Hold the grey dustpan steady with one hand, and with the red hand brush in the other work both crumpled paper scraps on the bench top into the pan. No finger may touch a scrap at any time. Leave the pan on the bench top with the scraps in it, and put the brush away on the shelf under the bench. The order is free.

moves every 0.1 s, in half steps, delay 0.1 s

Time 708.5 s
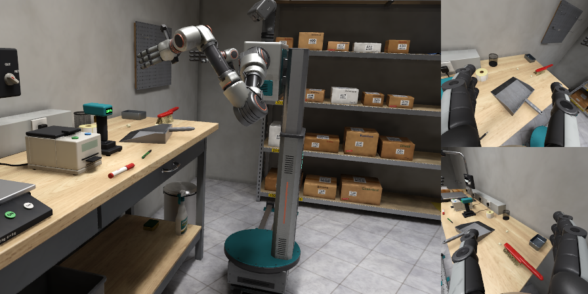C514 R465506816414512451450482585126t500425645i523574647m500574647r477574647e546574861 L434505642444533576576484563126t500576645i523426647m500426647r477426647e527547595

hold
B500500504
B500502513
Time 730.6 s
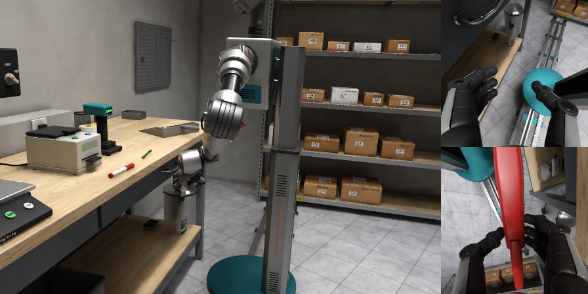C514 R521606770500600500414500551030t500476645i523523646m500523646r477523646e573498812 L469633620494567574600500508060t500540645i523462647m500462647r477462646e501544513

R499580441498504500500
R496578436500504500500
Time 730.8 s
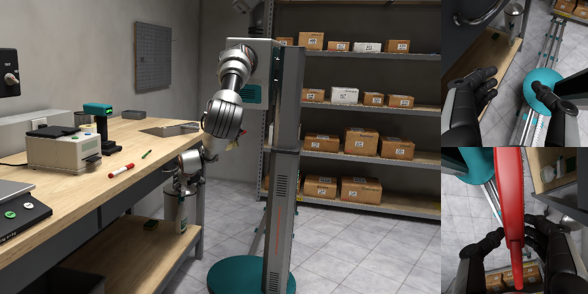C514 R521615764500600499415500553030t500476645i523523646m500523646r477523646e567508814 L469633620494567574600500508060t500540645i523462647m500462647r477462646e501544513

R492576434500504500500
R490576433500504500500
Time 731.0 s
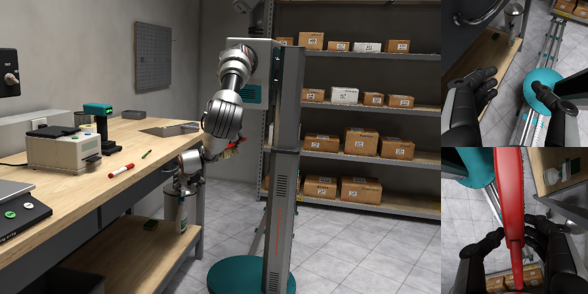C514 R520624756500600499416500554030t500476645i523523646m500523646r477523646e561520814 L469633620494567574600500508060t500540645i523462647m500462647r477462646e501544513

R490576433500504500500t500531487r500480492
R490574433e450600472
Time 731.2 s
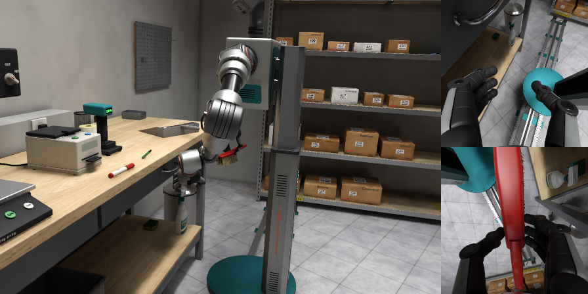C514 R519633749500600499417500555030t500476645i523523646m500523646r477523646e556532812 L469633620494567574600500508060t500540645i523462647m500462647r477462646e501544513

R492574434500504500500e452592468
R490574435
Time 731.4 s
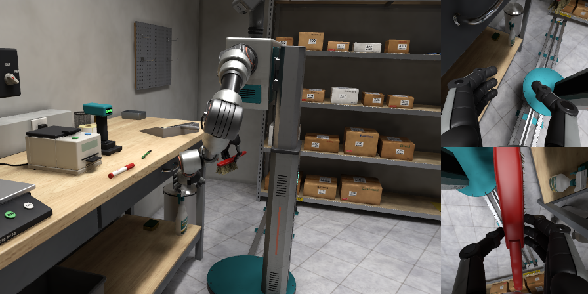C514 R518642741500600499417500556030t500475645i523522646m500522646r477522646e550543808 L469633620494567574600500508060t500540645i523462647m500462647r477462646e501544513

R491570439500502500500
R493554450500502502500
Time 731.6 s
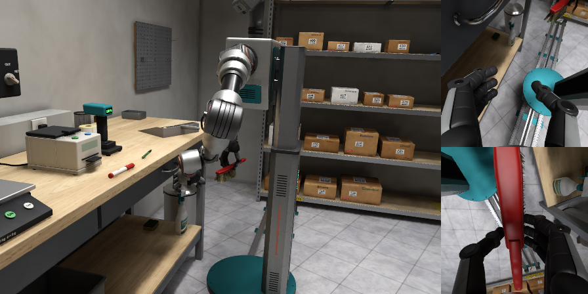C514 R517650734500600499418500557030t500475645i523522646m500522646r477522646e546553803 L469633620494567574600500508060t500540645i523462647m500462647r477462646e501544513

R496536466500502502500
R497518482
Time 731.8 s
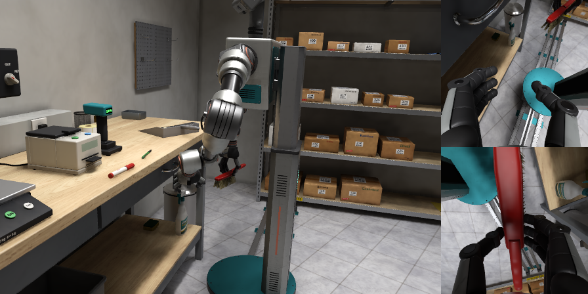C514 R517654730499600500418500558030t500475645i523522646m500522646r477522646e545558800 L469633620494567574600500508060t500540645i523462647m500462647r477462646e501544513

hold
R500498498
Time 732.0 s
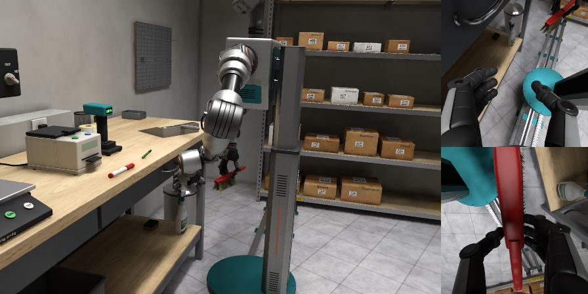C514 R516655730499600500419500558030t500475645i523522646m500522646r477522646e544558799 L469633620494567574600500508060t500540645i523462647m500462647r477462646e500544513

hold
hold
hold
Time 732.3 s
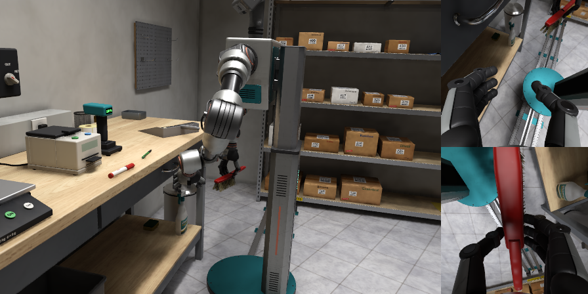C514 R517655729499600500418500558030t500475645i523522646m500522646r477522646e544559799 L469633620494567574600500508060t500540645i523462647m500462647r477462646e500544513

hold
hold
R498498502
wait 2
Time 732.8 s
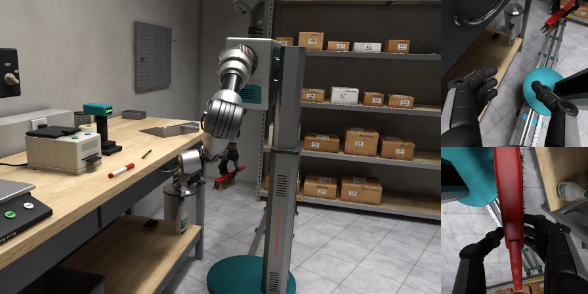C514 R516655730499600500418500558030t500475645i523522646m500522646r477522646e544558799 L469633620494567574600500508060t500540645i523462647m500462647r477462646e500544513

hold
R500500502 L500502500
R500506500e500506502 L500508500e500508500
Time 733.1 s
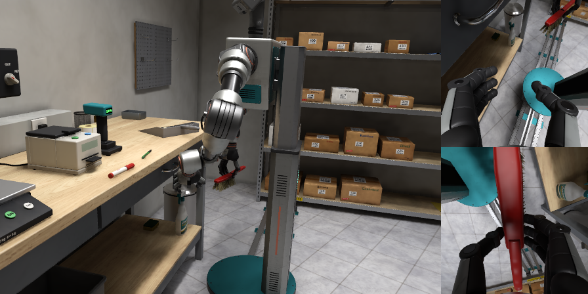C514 R516655730499600500418500558030t500475645i523522646m500522646r477522646e544558799 L469633620494567574600500508060t500540645i523462647m500462647r477462646e500544513

R500514500e500516502 L500516500e500516500
R500522500t500533485m500481493r500482494e500524502 L500522500e500524500
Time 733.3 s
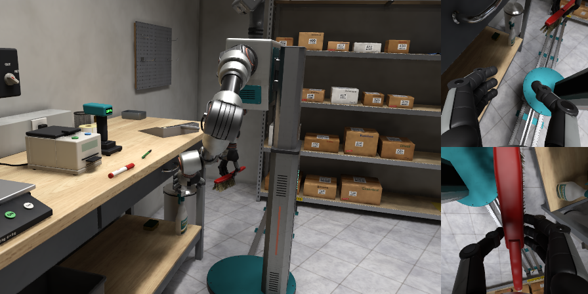C514 R516657730499600499418500558030t500475645i523522646m500522646r477522646e544560799 L469635620494567574600500508060t500540645i523462647m500462647r477462646e500546513

R500530500e500530502 L500530500e500530500
R500536500e500536500 L500538500e500538500
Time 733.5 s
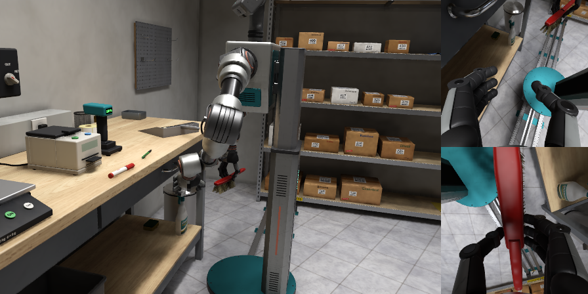C514 R516661730499600499418500558030t500475645i523522646m500522646r477522646e544563799 L469638620494567574600500508060t500540645i523462647m500462647r477462646e500549513

R500542500e502540500 L500546500e500544502
R500550500e502544498 L500552500e501546504
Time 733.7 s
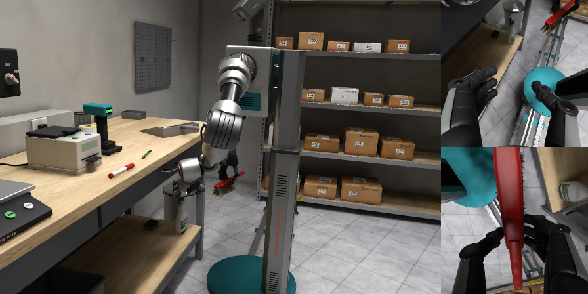C514 R516665730499600499418500558030t500475645i523522646m500522646r477522646e544568799 L469643620494567574600500508060t500540645i523462647m500462647r477462646e501554513

R500546500e500542498 L500546500e500542502
R500538500e500538502 L500538500e500538500
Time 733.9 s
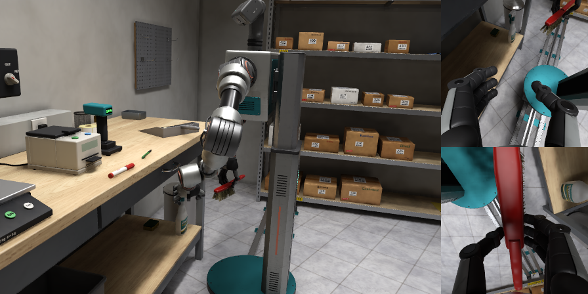C514 R516671730499600500419500558030t500475645i523522646m500522646r477522646e544573799 L469649620494567574600500508060t500540645i523462647m500462647r477462646e500559514

R500534498e500538502 L500536500e500538498
R500540500e500540500 L500542500e500542500
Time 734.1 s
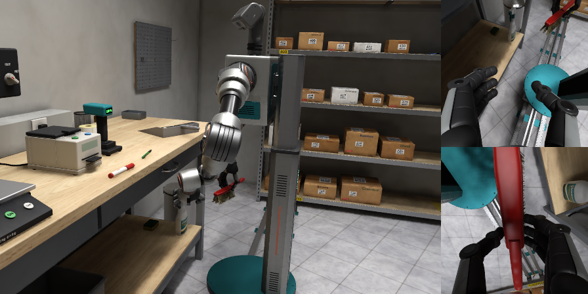C514 R516675730499600499418500558030t500475645i523522646m500522646r477522646e544577799 L469653620494567574600500508060t500540645i523462647m500462647r477462646e500564513

R500540500e500540500 L500542500e500540500
R500538500e500538500 L500540500e500540500
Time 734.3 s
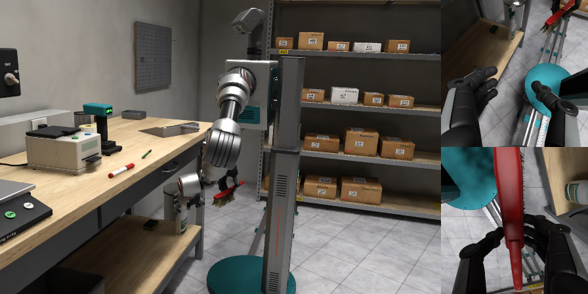C514 R516680730499600500418500558030t500475645i523522646m500522646r477522646e544582799 L469658620494567574600500508060t500540645i523462647m500462647r477462646e500568514

R500536500e500538502 L500538500e500538500
R500538500e500540500 L500540500e500540500
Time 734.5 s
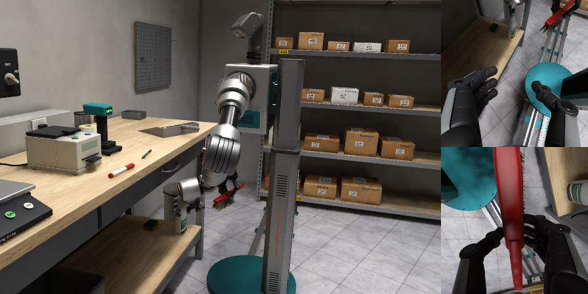C514 R516684730499600500418500558030t500475645i523522646m500522646r477522646e544586799 L469662620494567574600500508060t500540645i523462647m500462647r477462646e500573514

R500538500e500540500 L500540500e500540500
R500538500e500538502 L500538500e500538500
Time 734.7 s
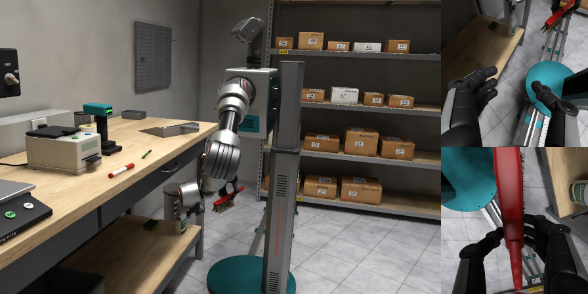C514 R516689730499600500418500558030t500475645i523522646m500522646r477522646e544591799 L469667620494567574600500508060t500540645i523462647m500462647r477462646e500577514

R500536500e500538502 L500536500e500538500
R500538500e500540500 L500540500e500540500
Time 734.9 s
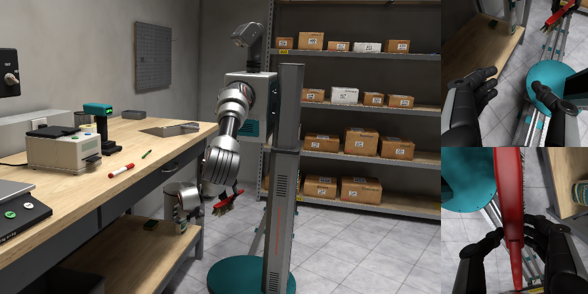C514 R516692730499600500418500558030t500475645i523522646m500522646r477522646e544593799 L469670620494567574600500508060t500540645i523462647m500462647r477462646e500579514

R500538500e502540500 L500540498e500540500
R500540500e502540500 L500542500e500540500
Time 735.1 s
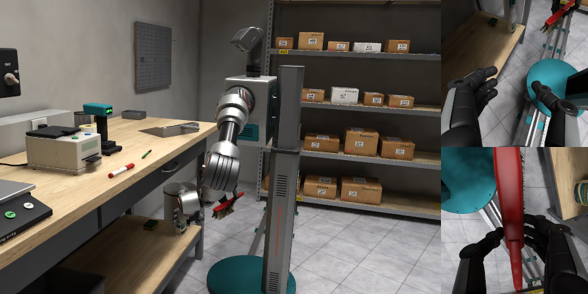C514 R516698730499600500418500558030t500475645i523522646m500522646r477522646e544600799 L469675620494567574600500508060t500540645i523462647m500462647r477462646e500586513

R500538500e500538500 L500540500e500540500
R500536498e500538502 L500538500e502538500
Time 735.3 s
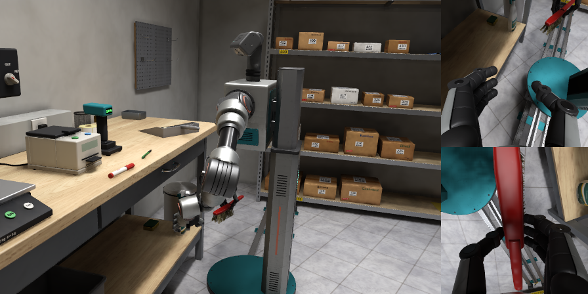C514 R516702730499600500418500558030t500475645i523522646m500522646r477522646e544604799 L469680620494567574600500508060t500540645i523462647m500462647r477462646e500590514

R500538500e500538500 L500538500e500540500
R500540500e500538500 L500540500e500540500
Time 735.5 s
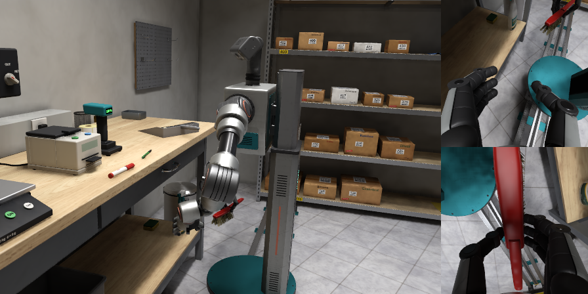C514 R516707730499600500418500558030t500475645i523522646m500522646r477522646e544609799 L469684620494567574600500508060t500540645i523462647m500462647r477462646e500595514

R500536500e500536502 L500538500e500538500
R500534500e500536502 L500536500e500538500
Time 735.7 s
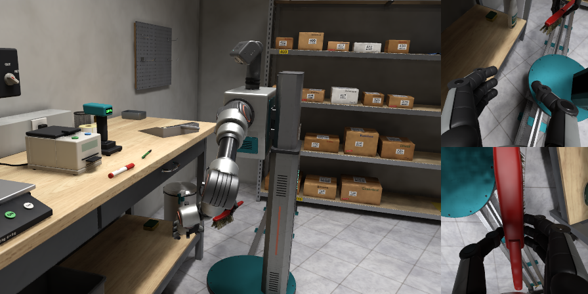C514 R516711730499600499418500558030t500475645i523522646m500522646r477522646e544613799 L469689620494567574600500508060t500540645i523462647m500462647r477462646e500599514

R500538500e500538502 L500540500e500540500
R500540500e500540500 L500542500e500540500
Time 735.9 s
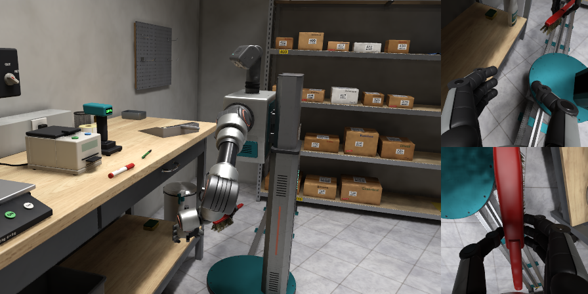C514 R516715730499600500418500558030t500475645i523522646m500522646r477522646e544617799 L469693620494567574600500508060t500540645i523462647m500462647r477462646e500603514

R500538500e500538500 L500540500e500540500
R500536500e502538502 L500538500e500538500
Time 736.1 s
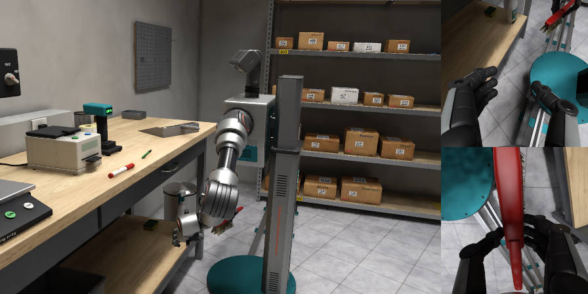C514 R516720730499600500418500558030t500475645i523522646m500522646r477522646e544622799 L469697620494567574600500508060t500540645i523462647m500462647r477462646e500608514

R500536500e502538502 L500538500e500538500
R500536500e500538502 L500538500e500538500
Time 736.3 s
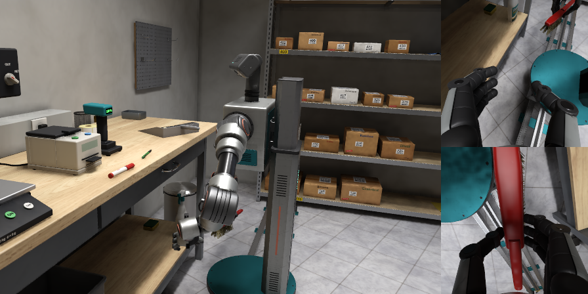C514 R516724730499600499418500558030t500475645i523522646m500522646r477522646e544626799 L469702620494567574600500508060t500540645i523462647m500462647r477462646e500612514

R500532500e500536502 L500534500e502536498
R500524500e501532504 L500526500e501530496
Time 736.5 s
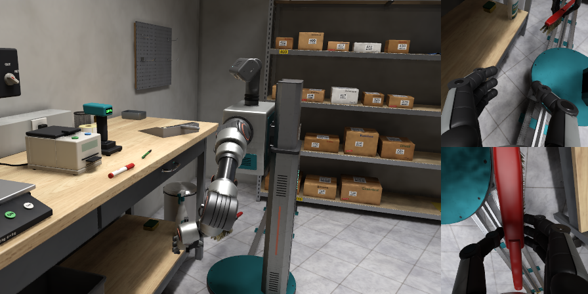C514 R516728730499600499418500558030t500475645i523522646m500522646r477522646e544630799 L469706620494567574600500508060t500540645i523462647m500462647r477462646e500616513

R500516500e501522504 L500516500e499520496
R500508500 L500508500
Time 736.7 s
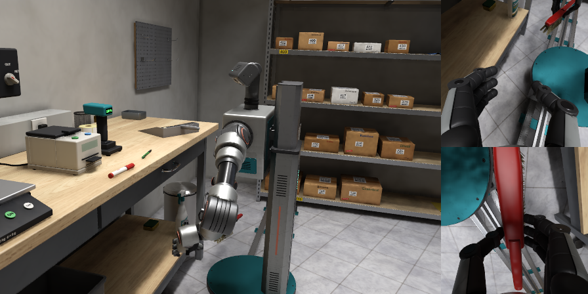C514 R516730730499600499418500558030t500475645i523522646m500522646r477522646e544633799 L469707620494567574600500508060t500540645i523462647m500462647r477462646e500619513

hold
hold
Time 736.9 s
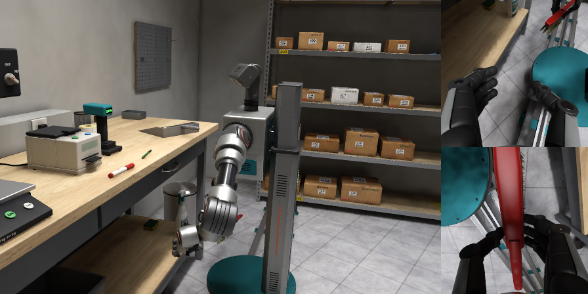C514 R516730730499600500418500558030t500475645i523522646m500522646r477522646e544633799 L469708620494567574600500508060t500540645i523462647m500462647r477462646e500619513

hold
hold
R492504499
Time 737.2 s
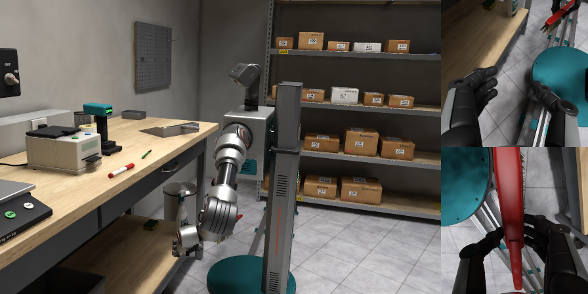C514 R516730730499600500418500558030t500475645i523522646m500522646r477522646e544633799 L469708620494567574600500508060t500540645i523462647m500462647r477462646e500619513

R473512497500498500500
R446522496500496500500e474524482
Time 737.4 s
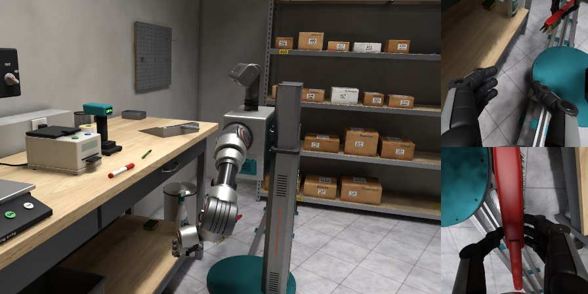C514 R514731730499600500418500557030t500475645i523522646m500522646r477522646e543634798 L469708620494567574600500508060t500540645i523462647m500462647r477462646e500619513

R417528491498492500500e462534472
R392534485498490500500e448542461
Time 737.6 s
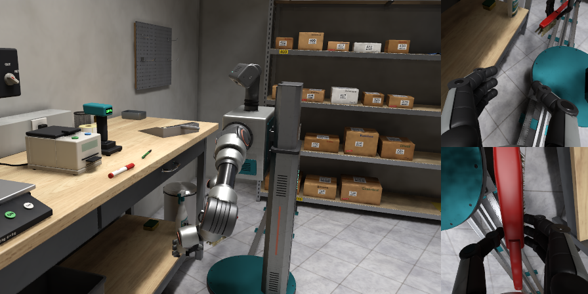C514 R505735729500600499417500555030t500475645i523522646m500522646r477522646e539638795 L469708620494567574600500508060t500540645i523462647m500462647r477462646e500619513

R370534479500490500500e433548447
R356532469500490502500e425552432
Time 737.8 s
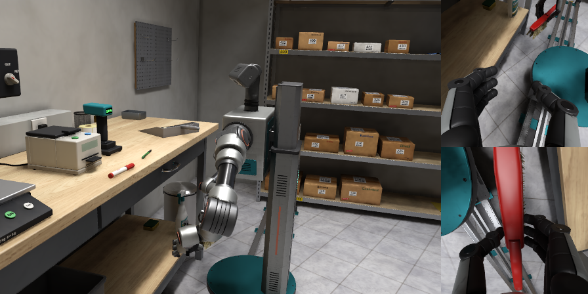C514 R491739726500600499414501552030t500475645i523522646m500522646r477522646e531643789 L469708620494567574600500508060t500540645i523462647m500462647r477462646e500619513

R346526459500490502500e421552421
R349516450500490502500e418548409
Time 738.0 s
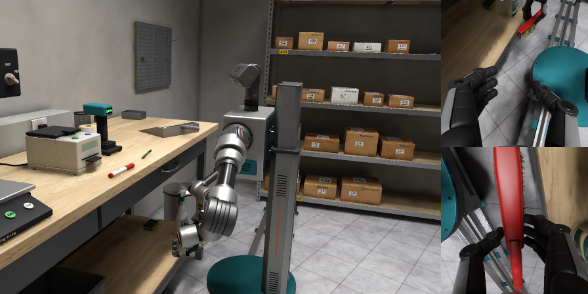C514 R474742721500600499412500548030t500475645i523522646m500522646r477522646e523649780 L469708620494567574600500508060t500540645i523462647m500462647r477462646e500619513

R357506441500490502500e419538403
R374500433500490502500e425528400
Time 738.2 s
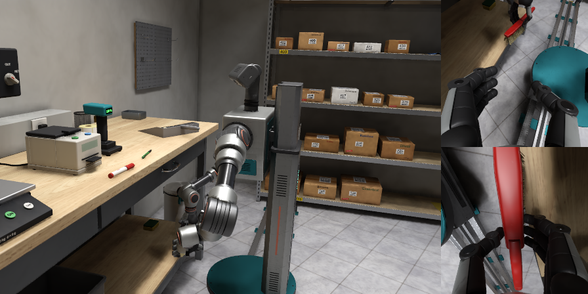C514 R458743715500600499411501545030t500475645i523522646m500522646r477522646e513654769 L469708620494567574600500508060t500540645i523462647m500462647r477462646e500619513

R391494428500490502500e432520403
R411490427500490502500e441512409
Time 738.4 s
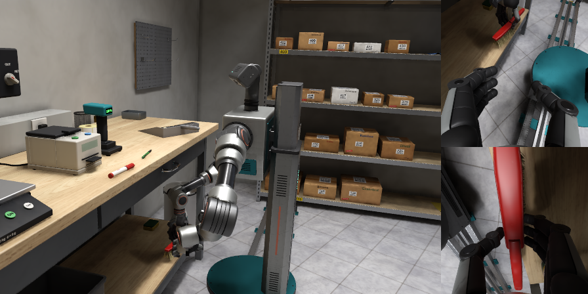C514 R446743707501600499409501541030t500475645i523522646m500522646r477522646e506656758 L469708620494567574600500508060t500540645i523462647m500462647r477462646e500619513

R433488431500492502500e453506421
R452488440501492504500e466502435
